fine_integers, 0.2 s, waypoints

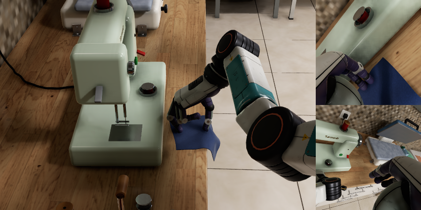R 483 -45 461, 0 0 -100, 100 0 0, 93, tips 15 -10 122, 21 103 119, 4 105 123, -13 105 119, -28 101 98. L 650 74 16, -12 7 -99, -69 -73 3, 47, tips 16 -13 124, 23 -76 123, 6 -74 122, -8 -31 78, -18 -32 70. Camera -1 705 704, 64 -52 -57, -65 -76 -3
48255,-4513,46053,-22214,-22213,4,9310,1485,-973,12204,2127,10339,11906,395,10507,12291,-1255,10536,11947,-2837,10149,9843,64957,7420,1631,-28899,11495,2159,4689,1577,-1316,12355,2340,-7619,12275,602,-7392,12242,-841,-3139,7816,-1824,-3241,7049

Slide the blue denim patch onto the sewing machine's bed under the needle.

48314,-4497,46040,-22214,-22212,-7,9310,1481,-970,12205,2128,10337,11907,393,10506,12291,-1256,10535,11947,-2838,10148,9843,64318,6507,1431,-29286,11880,2382,1935,1666,-3658,11792,2291,-6696,12226,602,-6668,12091,-842,-3039,7416,-1720,-3140,6690
